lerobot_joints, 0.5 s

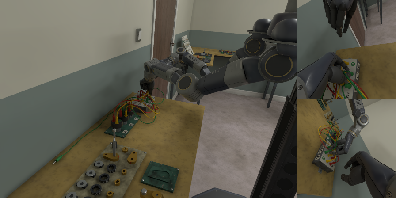R joints 31 43 -3 64 64 -91 -105, 613 -295 959, 56 19 -80, 14 94 32, 8, tips 15 30 125, 16 63 126, 6 43 74, -10 40 66, -22 39 59. L joints -18 64 -41 32 53 -55 -20, 602 -169 882, -7 -5 -100, -58 82 0, 0, tips 14 -39 124, 16 -57 125, 7 -45 64, -10 -42 58, -22 -42 52. Torso joints 603. Base. Camera 268 877 1333, 28 -87 -40, -94 -33 6
{"right_j1.pos": 31.4, "right_j2.pos": 43.1, "right_j3.pos": -3.1, "right_j4.pos": 64.4, "right_j5.pos": 64.3, "right_j6.pos": -90.7, "right_j7.pos": -105.4, "right_grip.pos": 9, "right_thumb_x.pos": 14.5, "right_thumb_y.pos": 30.1, "right_thumb_z.pos": 124.9, "right_index_x.pos": 15.5, "right_index_y.pos": 63.4, "right_index_z.pos": 125.7, "right_middle_x.pos": 6.3, "right_middle_y.pos": 43.4, "right_middle_z.pos": 73.7, "right_ring_x.pos": -10.2, "right_ring_y.pos": 40.2, "right_ring_z.pos": 65.8, "right_little_x.pos": -21.8, "right_little_y.pos": 39.4, "right_little_z.pos": 59.4, "left_j1.pos": -18.1, "left_j2.pos": 63.6, "left_j3.pos": -40.8, "left_j4.pos": 32.4, "left_j5.pos": 52.5, "left_j6.pos": -55.3, "left_j7.pos": -19.9, "left_grip.pos": 0, "left_thumb_x.pos": 14.2, "left_thumb_y.pos": -39.2, "left_thumb_z.pos": 124.4, "left_index_x.pos": 16.0, "left_index_y.pos": -57.0, "left_index_z.pos": 125.2, "left_middle_x.pos": 6.8, "left_middle_y.pos": -45.0, "left_middle_z.pos": 64.4, "left_ring_x.pos": -9.7, "left_ring_y.pos": -41.7, "left_ring_z.pos": 57.9, "left_little_x.pos": -21.8, "left_little_y.pos": -41.6, "left_little_z.pos": 52.1, "t1.pos": 602.7, "forward.pos": 0.0, "left.pos": 0.0, "turn_left.pos": 0.0}

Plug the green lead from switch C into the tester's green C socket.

{"right_j1.pos": 31.4, "right_j2.pos": 43.1, "right_j3.pos": -3.1, "right_j4.pos": 64.3, "right_j5.pos": 64.3, "right_j6.pos": -90.6, "right_j7.pos": -105.4, "right_grip.pos": 9, "right_thumb_x.pos": 14.7, "right_thumb_y.pos": 30.2, "right_thumb_z.pos": 124.9, "right_index_x.pos": 15.4, "right_index_y.pos": 62.6, "right_index_z.pos": 125.6, "right_middle_x.pos": 6.7, "right_middle_y.pos": 43.6, "right_middle_z.pos": 74.3, "right_ring_x.pos": -10.3, "right_ring_y.pos": 40.4, "right_ring_z.pos": 65.4, "right_little_x.pos": -20.9, "right_little_y.pos": 39.5, "right_little_z.pos": 59.7, "left_j1.pos": -18.1, "left_j2.pos": 63.7, "left_j3.pos": -40.8, "left_j4.pos": 32.6, "left_j5.pos": 52.5, "left_j6.pos": -55.5, "left_j7.pos": -19.7, "left_grip.pos": 15, "left_thumb_x.pos": 15.1, "left_thumb_y.pos": -21.6, "left_thumb_z.pos": 124.9, "left_index_x.pos": 15.0, "left_index_y.pos": -72.1, "left_index_z.pos": 125.9, "left_middle_x.pos": 5.8, "left_middle_y.pos": -43.7, "left_middle_z.pos": 69.6, "left_ring_x.pos": -9.7, "left_ring_y.pos": -40.6, "left_ring_z.pos": 62.5, "left_little_x.pos": -21.0, "left_little_y.pos": -40.1, "left_little_z.pos": 55.6, "t1.pos": 602.8, "forward.pos": 0.1, "left.pos": 0.1, "turn_left.pos": 0.0}
